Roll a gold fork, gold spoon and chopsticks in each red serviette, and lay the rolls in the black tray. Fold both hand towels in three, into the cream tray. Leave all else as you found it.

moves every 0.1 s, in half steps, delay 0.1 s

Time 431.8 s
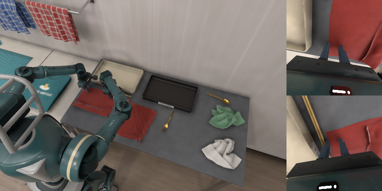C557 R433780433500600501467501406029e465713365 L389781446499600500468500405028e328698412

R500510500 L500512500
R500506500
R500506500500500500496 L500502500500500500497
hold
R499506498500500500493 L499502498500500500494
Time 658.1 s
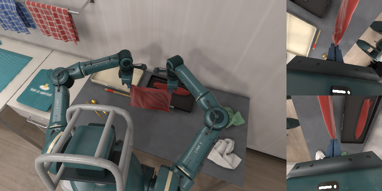C557 R527712395500600500510500599001e561663327 L472713404500600500490500401002e400667381

R507490508500520500500 L511490545500520500500
R507492506500518500500 L510492537502518499500
R504494505502516499500 L509494529502516499500
R503496501502510499500 L505496517502510499500
hold
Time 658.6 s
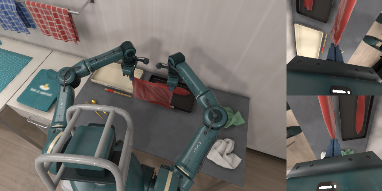C557 R528710396500600501527500596001e559662328 L474711415500600500473500404002e408666381

R500500500
hold
hold
hold
R502500499
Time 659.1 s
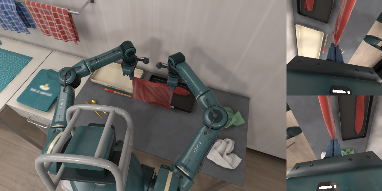C557 R528710396500600501528500596001e559662328 L474711415500600500473500404002e408666381

L498500501
R504500499 L496500501
hold
L498500501
hold
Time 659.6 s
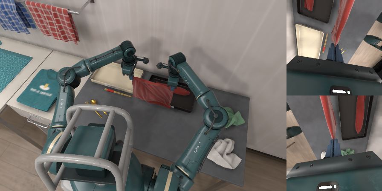C557 R529710396500600501527500596001e560662327 L474711415500600500473500404002e407666381

hold
R502500499 L498500501
hold
R504500499 L496500501
hold
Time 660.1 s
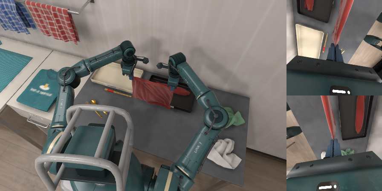C557 R529710396500600501527500596001e560662327 L474711415500600500473500404002e407666382

hold
hold
R504500500 L498500501
L496500501
R506502498 L494500502
